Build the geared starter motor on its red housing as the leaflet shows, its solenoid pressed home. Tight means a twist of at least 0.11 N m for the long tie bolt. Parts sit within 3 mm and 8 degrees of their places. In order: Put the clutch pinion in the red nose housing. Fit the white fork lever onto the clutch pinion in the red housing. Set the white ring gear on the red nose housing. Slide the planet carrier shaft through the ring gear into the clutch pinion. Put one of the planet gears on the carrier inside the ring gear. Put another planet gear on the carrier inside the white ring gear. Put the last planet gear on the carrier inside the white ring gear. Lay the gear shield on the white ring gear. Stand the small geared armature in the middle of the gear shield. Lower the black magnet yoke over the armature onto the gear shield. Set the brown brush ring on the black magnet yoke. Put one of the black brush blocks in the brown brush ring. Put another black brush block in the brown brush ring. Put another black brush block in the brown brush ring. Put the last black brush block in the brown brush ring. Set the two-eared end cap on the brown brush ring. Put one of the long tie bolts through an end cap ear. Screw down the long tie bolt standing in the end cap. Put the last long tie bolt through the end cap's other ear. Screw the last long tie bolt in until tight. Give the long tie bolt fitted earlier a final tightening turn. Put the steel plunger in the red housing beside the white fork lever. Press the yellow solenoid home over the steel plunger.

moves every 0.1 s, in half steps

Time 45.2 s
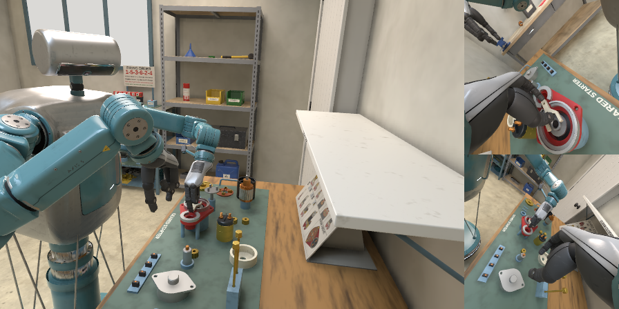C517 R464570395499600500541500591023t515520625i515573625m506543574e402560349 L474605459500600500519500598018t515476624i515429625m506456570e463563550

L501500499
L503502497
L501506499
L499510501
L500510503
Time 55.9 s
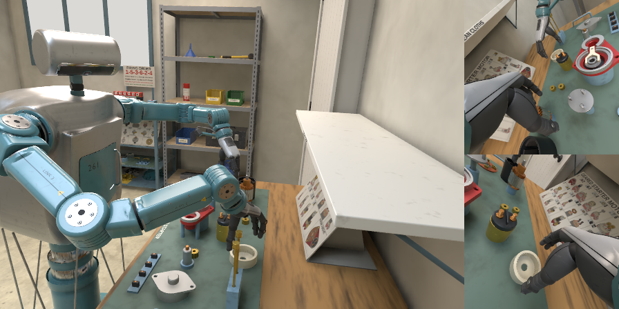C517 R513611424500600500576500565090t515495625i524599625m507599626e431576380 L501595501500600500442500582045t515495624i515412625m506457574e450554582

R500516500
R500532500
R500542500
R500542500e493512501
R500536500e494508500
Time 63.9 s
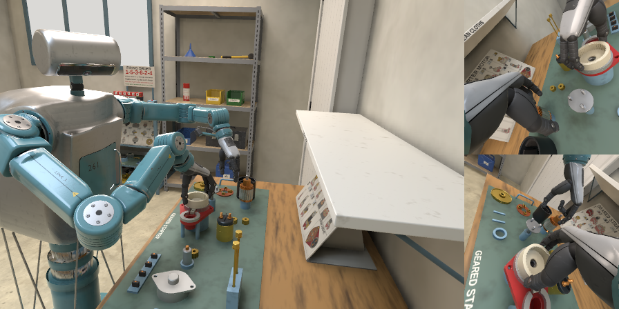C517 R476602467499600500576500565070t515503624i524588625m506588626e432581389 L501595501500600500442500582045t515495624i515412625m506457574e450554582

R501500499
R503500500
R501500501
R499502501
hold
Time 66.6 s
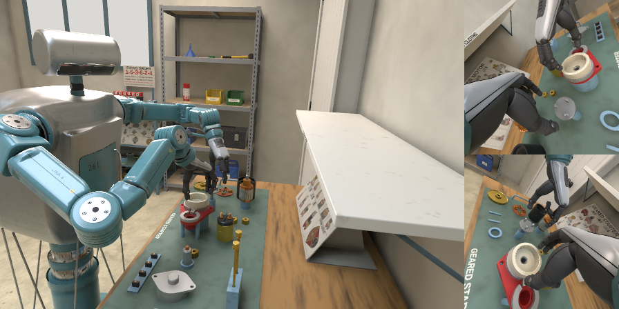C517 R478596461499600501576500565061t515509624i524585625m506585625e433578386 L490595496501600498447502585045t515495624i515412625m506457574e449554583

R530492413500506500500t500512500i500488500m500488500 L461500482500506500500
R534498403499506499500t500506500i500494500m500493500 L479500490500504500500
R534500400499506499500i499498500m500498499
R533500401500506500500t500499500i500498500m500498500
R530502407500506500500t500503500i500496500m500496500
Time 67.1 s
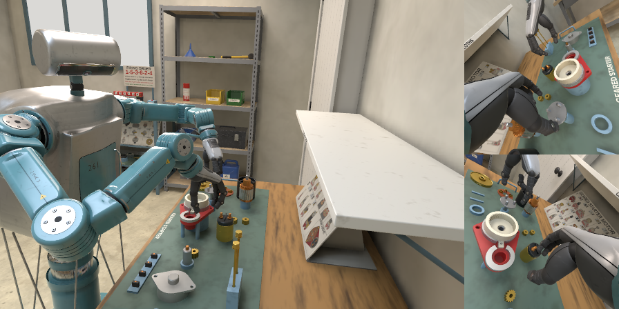C517 R486595436500600501580500560045t515516624i524576625m506576625e425576372 L486595494501600498449502586045t515495624i515412625m506457574e449555584

R525500425499506499500t500504500
R518500447t500502500i500499500m500499500
R509500475500502500500t500507499i499497499m500497499
R503500492t500501500i500499500m500499500
Rt500505500i500497500m500497500
R500500500t500499501i500501501m500501501
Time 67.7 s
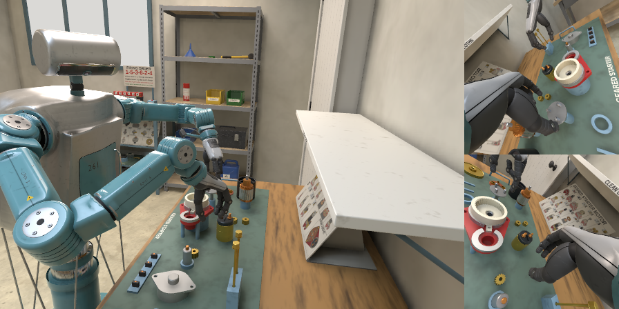C517 R489595427500600500581500558033t515523624i524571625m506571625e421575367 L486595494501600498449502586045t515495624i515412625m506457574e449555583

Rt500499500i500501500m500501500
L500508500
L499524501
L499538501
L499544501
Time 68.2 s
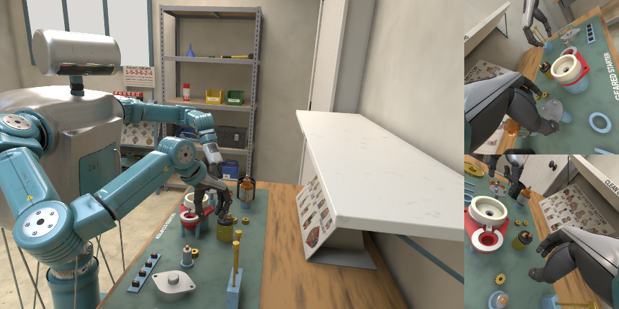C517 R489595427500600500581500558037t515521624i524572625m506573625e421575367 L486601494501600498449502586045t515495624i515412625m506457574e449557584

L500540500
L500532500499500499500
L500518500
hold
L500502500
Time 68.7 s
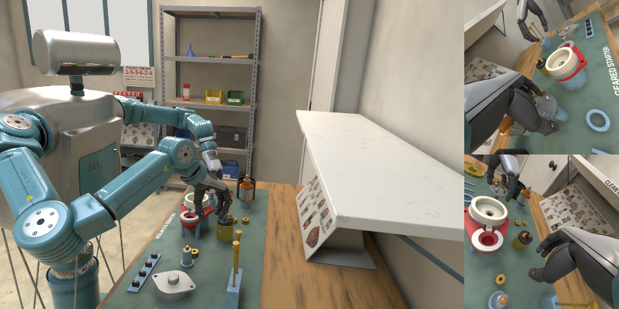C517 R489595427500600500581500558037t515521624i524572625m506573625e421575367 L486606494502600498449503586045t515495624i515412625m506457574e448560584

Lt500498500i500502500
Lt500495500i500505500
hold
Lt500496500i500505500
Lt500496500i500505500
Li500505500
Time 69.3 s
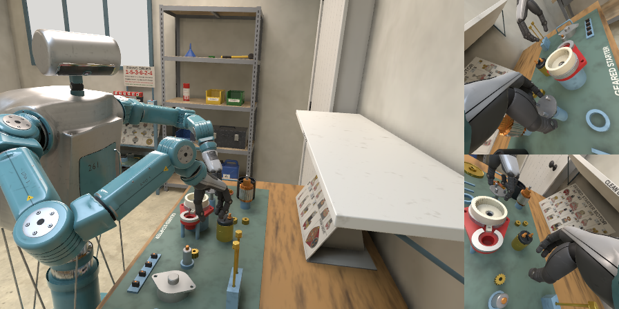C517 R489595427500600500581500558037t515521624i524572625m506573625e421575367 L486607494502600498449503586037t515489624i515418625m506457574e448560584

Lt500497500i500505500
Lt500497500i500505500
Li500503500
Lt501488499i501512499m500500498
Lt501479497i502520496m500500497
Lt502476496i503523495m500500497
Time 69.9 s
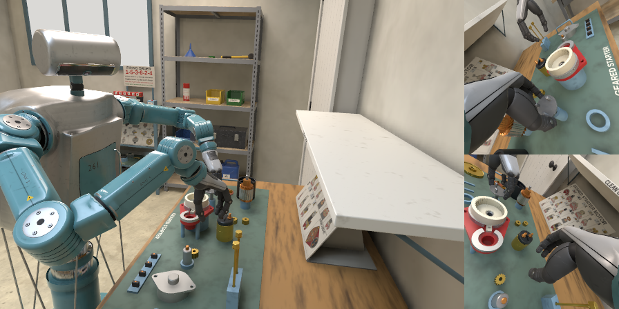C517 R489595427500600500581500558037t515521624i524572625m506573625e421575367 L486607494502600498449503586031t515486624i515423626m506457572e448560584

Lt502474495i503525494m500500497
Lm500500497
Lm500500497
Lm500500497
hold
Lm500500497
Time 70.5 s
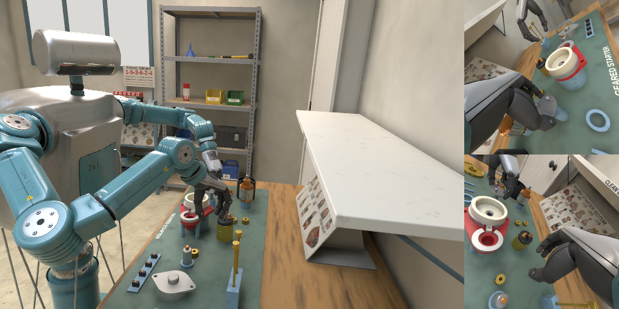C517 R489595427500600500581500558037t515521624i524572625m506573625e421575367 L486607494502600498449503586031t515486624i516423625m506456567e448560584

hold
Lm500500497
L500490500
L500474500
L500458500m500499499
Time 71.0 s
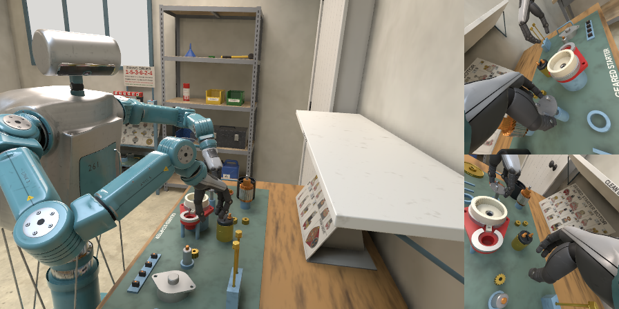C517 R489595427500600500581500558037t515521624i524572625m506573625e421575367 L486603494502600498449503586031t515486624i516423625m506456564e448559584

L500448500
L500444500
L499444499
L495446486e513472490
L486446466
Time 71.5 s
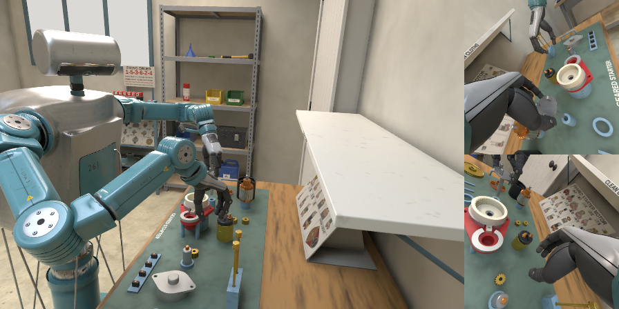C517 R489595427500600500581500558037t515521624i524572625m506573625e421575367 L486589492502600498449503586031t515486624i516423625m506455563e450553583

L478444443
L471440427
L467444418
L466454413
L471476425499500501500
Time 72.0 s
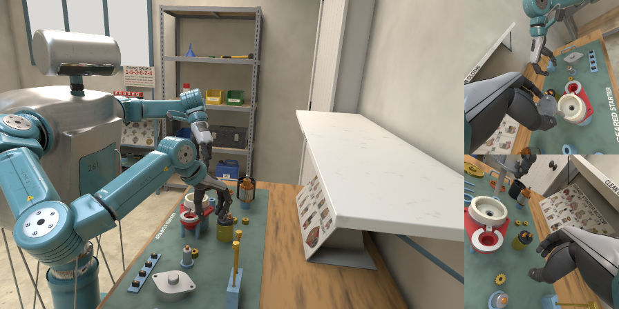C517 R489595427500600500581500558037t515521624i524572625m506573625e421575367 L478576472502600498449503586031t515486624i516423625m506455563e460546567

L478506446e518494455
L488520470
L495512489
hold
hold
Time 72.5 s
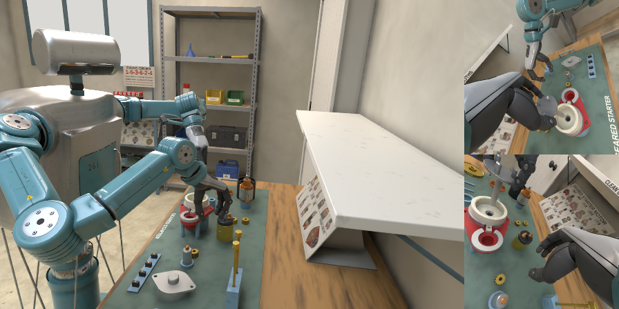C517 R489595427500600500581500558037t515521624i524572625m506573625e421575367 L475578467501600497448503586031t515486624i516423625m506455563e462546561

hold
L500500500
hold
hold
hold
L500508500
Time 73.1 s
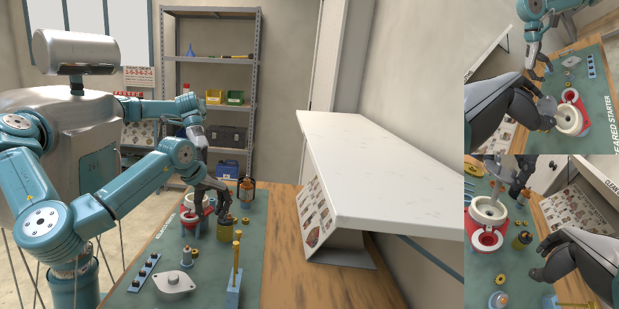C517 R489595427500600500581500558037t515521624i524572625m506573625e421575367 L475579467501600497449503586031t515486624i516423625m506455563e462546561

L500520500501498499500
L500526500503496500500
L501526499
L501524499500498500500
L501522501500498500500
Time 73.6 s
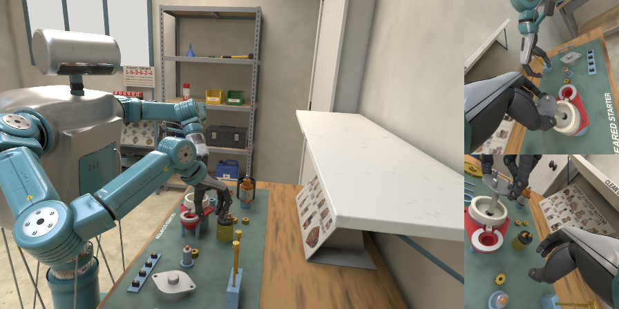C517 R489595427500600500581500558037t515521624i524572625m506573625e421575367 L476585467501600498447502585031t515486624i516423625m506455563e462549560

L500520503
L500516500
hold
L500502500
hold
hold
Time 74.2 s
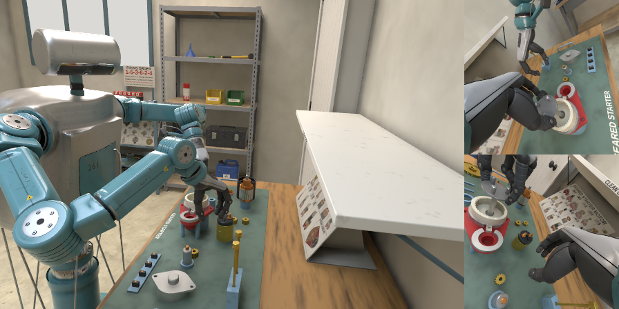C517 R489595427500600500581500558037t515521624i524572625m506573625e421575367 L476588467501600499446502584031t515486624i516423625m506455563e462551561

hold
L500510500
L500524500
L500532500t503475495
L500532500
L499530499
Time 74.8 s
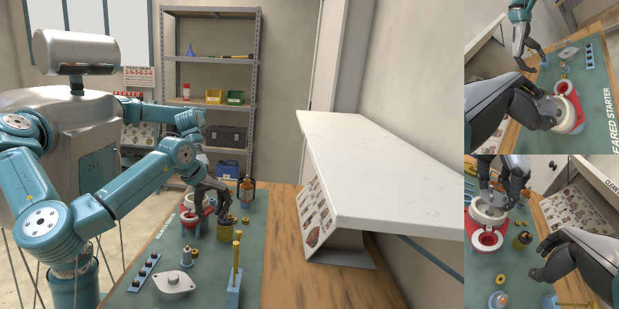C517 R489595427500600500581500558037t515521624i524572625m506573625e421575367 L476594467501600499446502584031t516486624i516423625m506455563e462555561

L500528500
L500516500
L500506500
hold
hold
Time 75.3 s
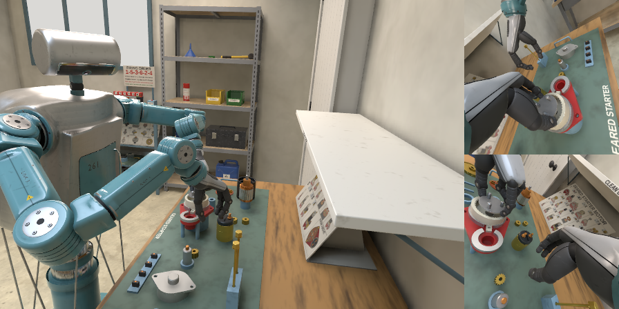C517 R489595427500600500581500558037t515521624i524572625m506573625e421575367 L476598467501600499446502584031t516486624i516423625m506455563e461557561

hold
Lt501487498i501513498
Lt500501500i500501500
Li500499500
Lt500501500i500498500
Lt500501500i500498500
Lt500504500i500494500m500501505
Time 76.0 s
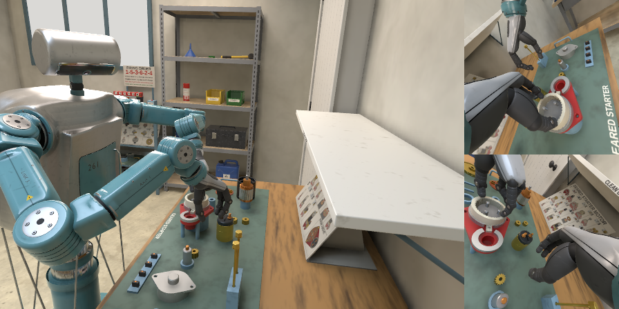C517 R489595427500600500581500558037t515521624i524572625m506573625e421575367 L476598467501600498446502584035t516488625i515421626m506456563e461557561

Lt499503500m500502507
Lm500501507
Lm500500506
Lm500499504
Lm500499503
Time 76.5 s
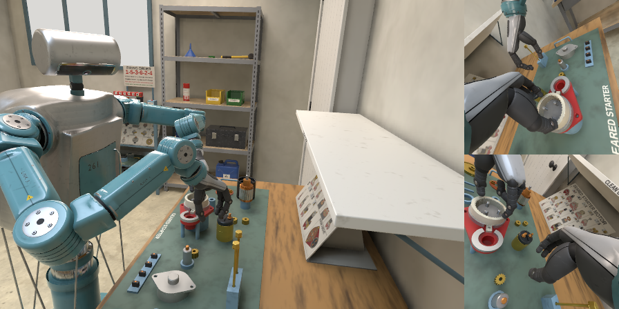C517 R489595427500600500581500558037t515521624i524572625m506573625e421575367 L476598467501600499446502584039t515491624i515416626m506456573e461557561

hold
Lm500500501
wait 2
R494506500500504500500 L500484506
R489514500500512500500 L500468514
R482522501500520500500 L504466544500498500500e488474539
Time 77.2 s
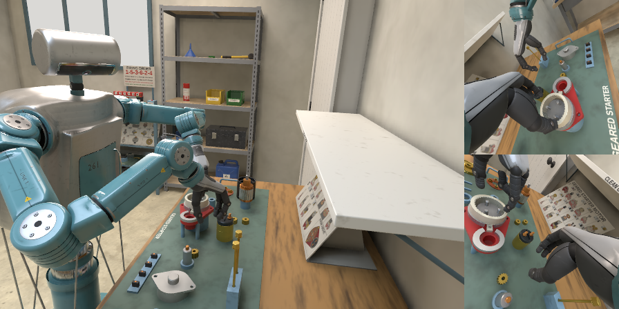C517 R488597427500600500584500554037t515521624i524572625m506573625e420575367 L476594469501600498446502584039t515491624i515416626m506456574e461555562

R477530500500526500500e480514488 L507474574501496501500e474476568
R472538500499530501500 L509478595501496501500e459480584
R470538498499532501500 L508478601501496501500
R470536498500532500500 L508480603503496500500
R473534498500530500500 L510482599503496500500
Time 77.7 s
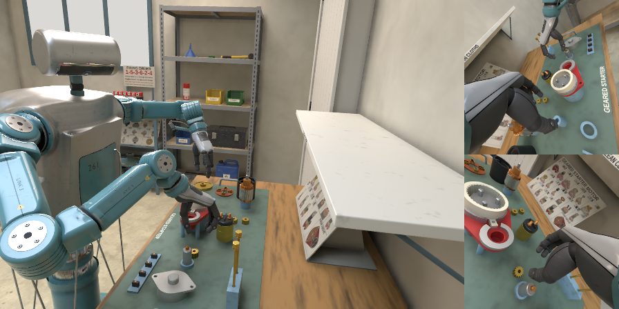C517 R481606426500600500596500529037t515521624i524572625m506573625e414580365 L478588494501600500443501582039t515491624i515416626m506456574e450550583

R480526500500524500500 L507484579501496501500
R486518500500516500500 L503488555
R494510500500508500500 L502494528
hold
R500500500
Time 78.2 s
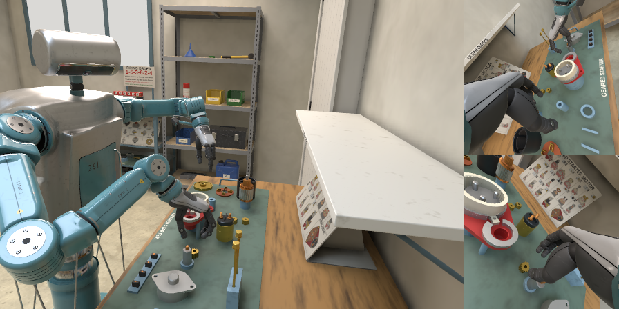C517 R478610426500600500598500519037t515521624i524572625m506573625e412583365 L479586504500600500442500581039t515491624i515416626m506456574e441549592

hold
hold
R500520500
R500542500
R500554500
R500552500
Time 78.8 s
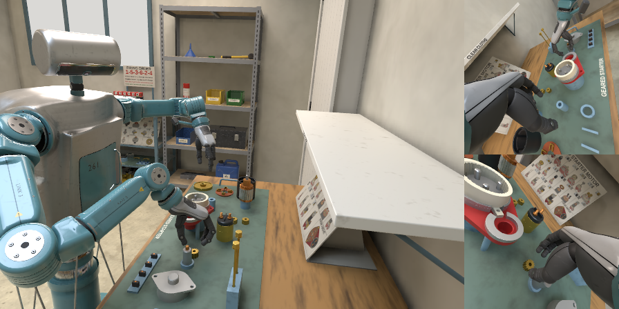C517 R478617426500600500598500519037t515521624i524572625m506573625e410586366 L479586504500600500442500581039t515491624i515416626m506456574e442549592

R500544500
R500532500
R500514500
R499504501
hold
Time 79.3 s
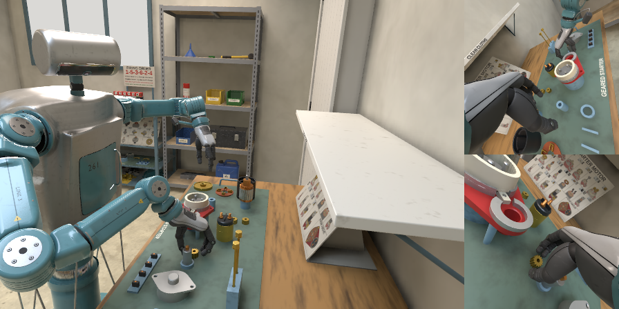C517 R478623426500600500598500519037t515521624i524572625m506573625e408589366 L479586504500600500442500581039t515491624i515416626m506456574e442549592

Rt500502500i500498500m500498500
Rt500505500i500496500m500495500
Ri500496500
Rt500504500i500496500m500495500
Rt500503500i500496500m500495500
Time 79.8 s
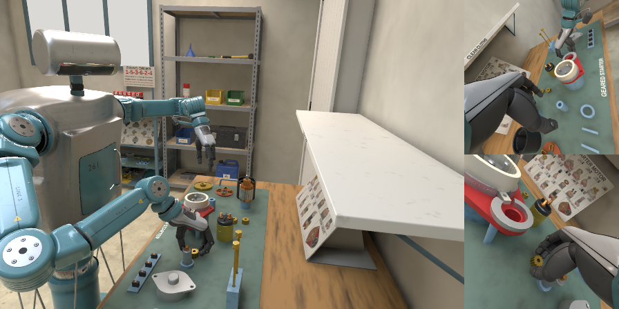C517 R478624426500600500598500519027t515526624i524568625m506568625e408589366 L479586504500600500442500581039t515491624i515416626m506456574e442549592

Rt500503500i500496500m500495500
Rt500504500i500496500m500495500
Rt500504500i500496500m500495500
Rt500499500i500496500m501500500
Ri500495500m500501500
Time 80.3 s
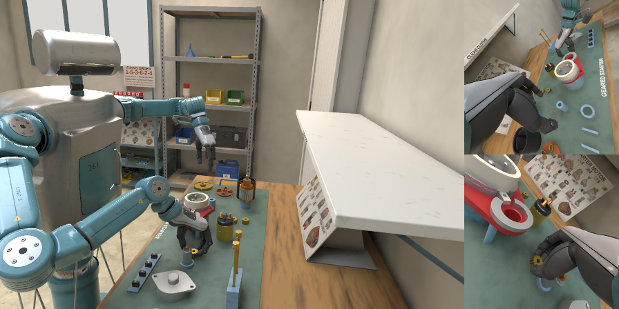C517 R478623426500600500598500519020t515528625i524563625m506562626e408589366 L479586504500600500442500581039t515491624i515416626m506456574e442549592

Rt500503499i500499500m500498499
Rt501509498i500499499m499495498
Rm500496499
Ri499498499
Rm500496499
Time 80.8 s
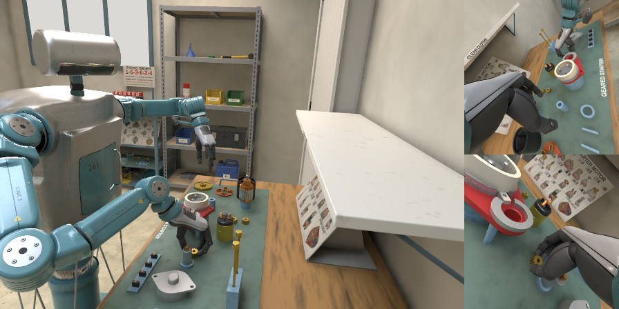C517 R478623426500600500598500519018t516530624i524562625m506562625e408589366 L479586504500600500442500581039t515491624i515416626m506456574e442549592

Ri499497499
Rt500507498m500495498
Rt500508498
hold
hold
R500482500
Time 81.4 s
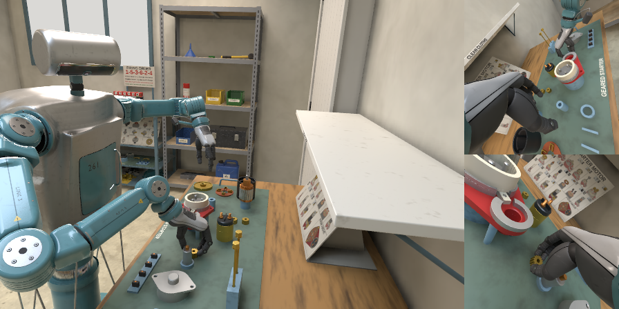C517 R478623426500600500598500519017t516530624i524562625m507562625e408589366 L479586504500600500442500581039t515491624i515416626m506456574e442549592

R501462501499498501500
R501438510500496500500t500509498
R501420521500492500500i500497499
R501406533500488500500e549462513
R502402542500484500500t499509498i499496499m499495498e558456519
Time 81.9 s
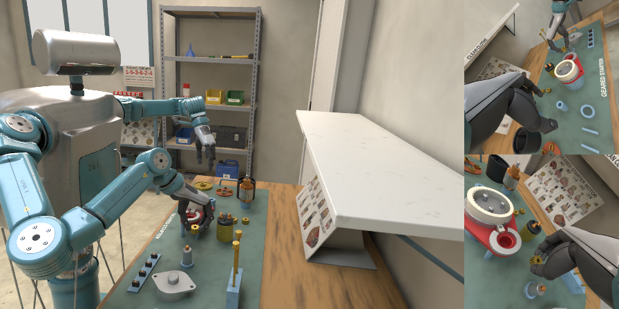C517 R478604431500600500597500525017t516530624i524562625m507562625e415583367 L479586504500600500442500581039t515491624i515416626m506456574e442549592

R502416559500478500500t499510498m499494498
R503436578500470500500i499496499
R504466591499466501500
R504490596500464500500
R504506593500464500500
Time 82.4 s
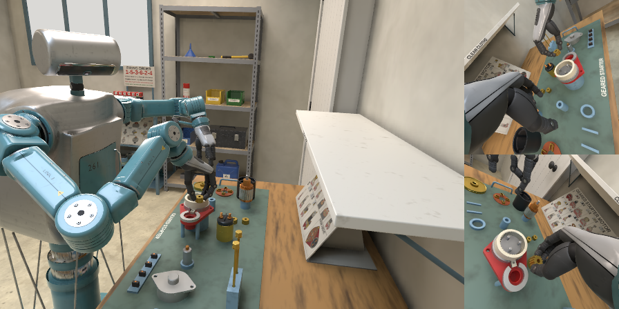C517 R479593453500600499586500552017t515530624i524562625m506562626e430577380 L479586504500600500442500581039t515491624i515416626m506456574e442549592

R503512586500466500500
R503512567501474499500
R502512542503484500500
R501508521501492501500
R500504506500498500500
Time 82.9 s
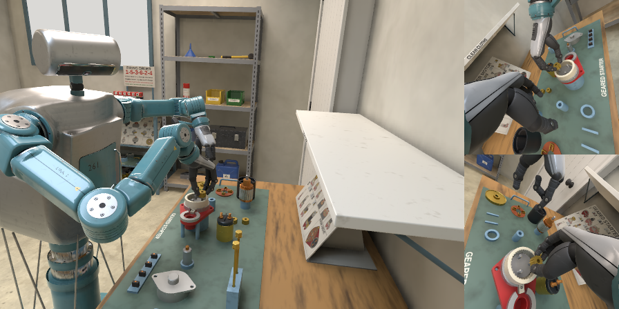C517 R480596466500600499576501565017t515530624i524562625m506562626e435578389 L479586504500600500442500581039t515491624i515416626m506456574e442549592

hold
hold
hold
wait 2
R500502503499500499500
R501506504497500497500
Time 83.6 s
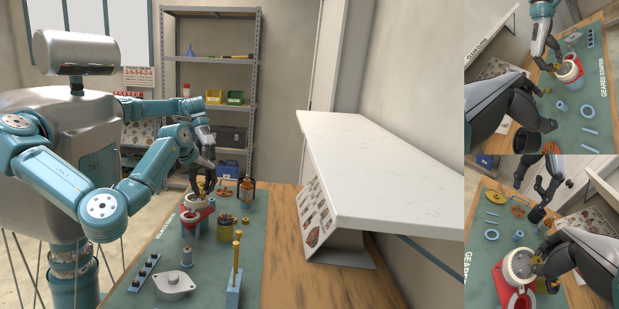C517 R480596466501600499576500565017t515530624i524562625m506562626e435578389 L479586504500600500442500581039t515491624i515416626m506456574e442549592

R501510504497500497500
R501512501
R500510500
R501506501
R500502503
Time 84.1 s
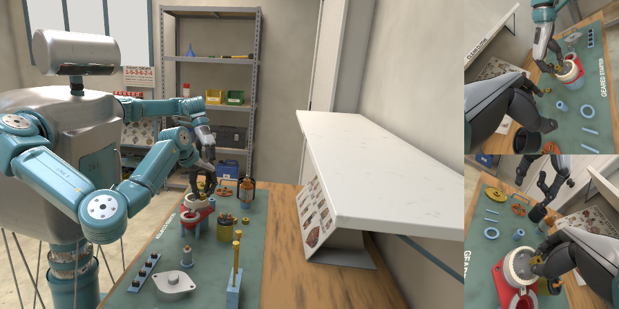C517 R480598466502600498576500565017t515530624i524562625m506562626e435579390 L479586504500600500442500581039t515491624i515416626m506456574e442549592

hold
hold
hold
Rt500505499i500498500m500497499
Rt501500500i500499500m500499500
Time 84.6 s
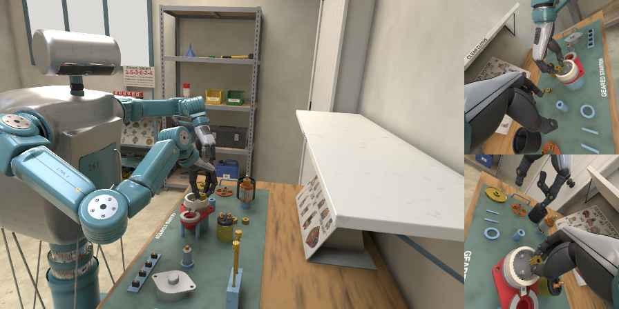C517 R480598467502600498576500565018t515530625i524562625m506562626e435579390 L479586504500600500442500581039t515491624i515416626m506456574e442549592

Rt500499500i500501500m500501500
Rt500499500i500502500m500502500
Rt500498500i500503500m500503500
Rt500498500i500503500m500503500
Rt500497500i500503500m500505500
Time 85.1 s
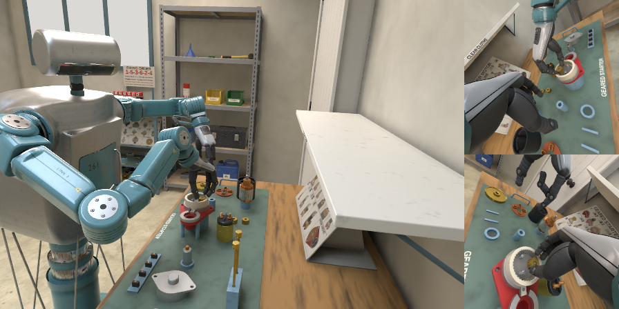C517 R480598467502600498576500565024t515527625i524565625m506566626e435579390 L479586504500600500442500581039t515491624i515416626m506456574e442549592

Ri500503500
hold
hold
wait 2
R503484500500498500500t500496500i500505500m501504500 L503502517
R510470502500492500500 L505502534
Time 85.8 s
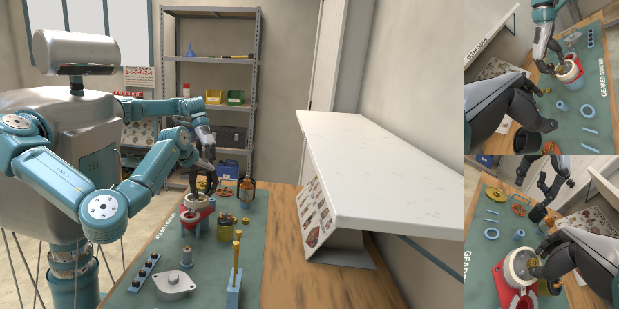C517 R480597466502600498575500566030t515524625i524569625m506570626e435578390 L479586505500600500442500581039t515491624i515416626m506456574e441549593

R527474507500482500500 L508500543501498501500
R545490512501472501500 L508500540
R556504512501464501500 L507502524
R558514514503462500500
R559528515503462500500
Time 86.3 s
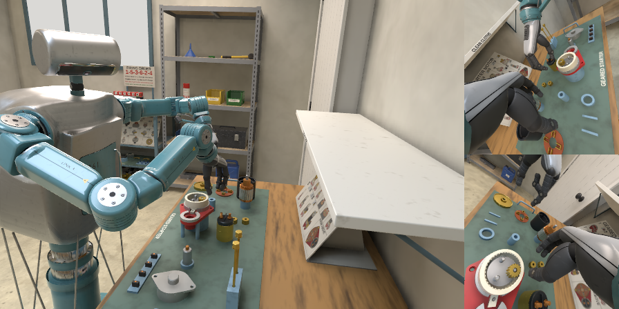C517 R491595469501600499556500583036t515521625i524573625m507573626e439573395 L481587513500600501441499581039t515491624i515416626m506456574e436549597

R558542514501462501500
R556552512500462500500
R554556512500466500500
R541548510500474500500
R525532506500482500500 L499500501
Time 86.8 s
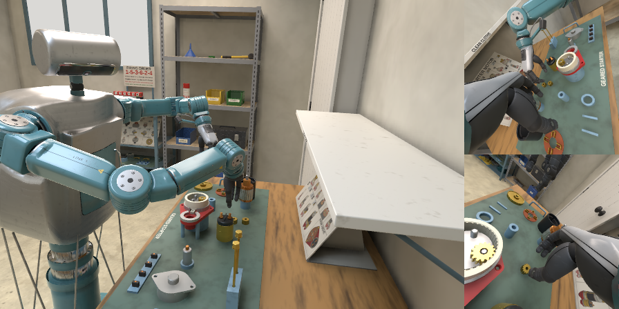C517 R505608473499600500528500596037t515521625i524573625m507573626e443571410 L481587513500600501441499581039t515491624i515416626m506456574e436549597

R513516502
hold
R501502499
hold
hold
hold
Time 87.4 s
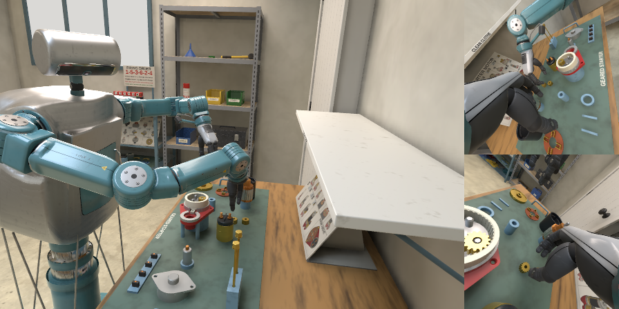C517 R507610473500600500525500597037t515521625i524573625m507573626e444570412 L480587513500600501441499581039t515491624i515416626m506456574e436549597

R501520499
R501540499
R501552499
R500554497499500499500
R499544499
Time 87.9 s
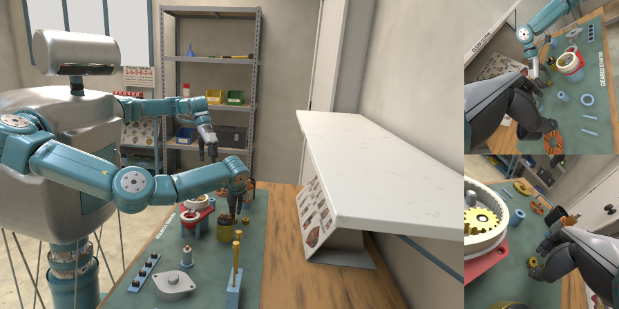C517 R507621473500600500525500597037t515521625i524573625m507573626e442574414 L480587513500600501441499581039t515491624i515416626m506456574e436549597

R500530500
R501514501
hold
hold
Rt500505500i500497500m500496500
Rt500507500i500495500m500494500
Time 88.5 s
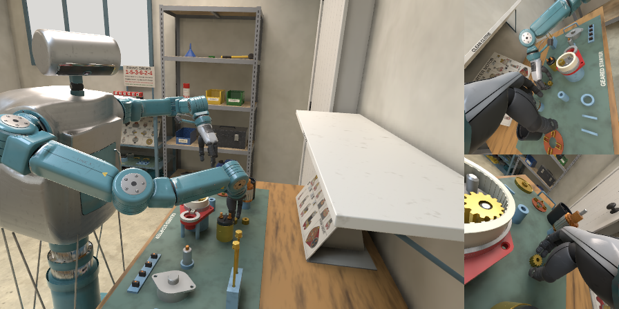C517 R507623473500600500525500597033t515523625i524571625m507571626e442575415 L480587513500600501441499581039t515491624i515416626m506456574e436549597

Rt500507500i500495500m500494500
Rt500506499i500495500m500494499
Rt500505500i500495500m500494499
Rt500504500i500495500m500494500
Rt500499500i500497500m500498500
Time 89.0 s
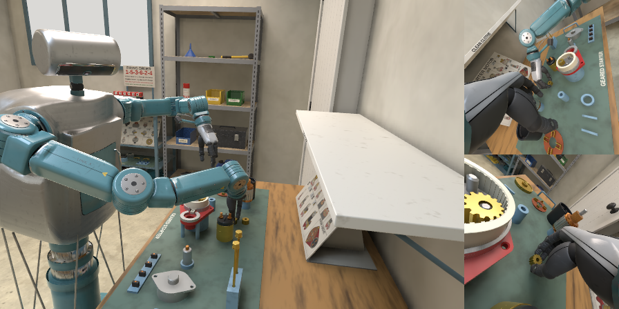C517 R507623473500600500525500597019t515530625i524565626m507563626e442575415 L480587513500600501441499581039t515491624i515416626m506456574e436549597

Rt500503498i500499499
Rt501508497i499498499m499498498
Rt501511497i499497499m499497498
Ri499496499
Ri499494499m500496499
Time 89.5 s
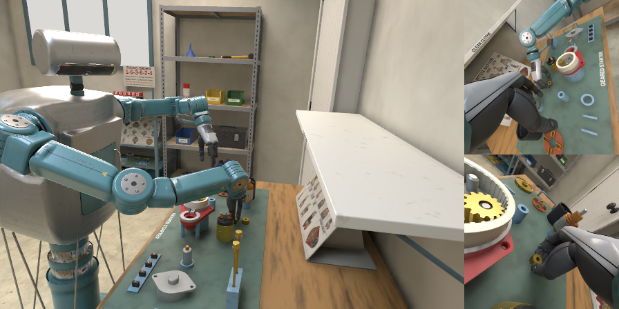C517 R507623473500600500525500597017t516532624i524565625m506562625e442575415 L480587513500600501441499581039t515491624i515416626m506456574e436549597

hold
hold
R500484500
R497466500
R493446498500504500500
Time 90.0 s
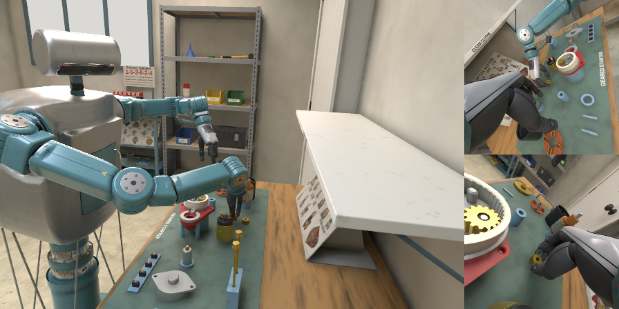C517 R506619473500600500525500597017t515532624i524565626m506562625e442574414 L480587513500600501441499581039t515491624i515416626m506456574e436549597

R486432500500508500500
R480418500500510500500e503478460
R473408498500514500500
R462412498501520501500
R449426496501526501500
